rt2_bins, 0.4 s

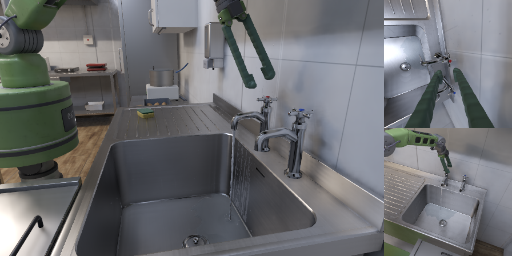R 852 -335 1151, 42 -16 -90, 91 0 42, 38. Camera 516 -1018 1237, 17 93 -31, 98 -19 -1

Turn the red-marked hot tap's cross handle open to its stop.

0 101 132 152 129 128 128 81
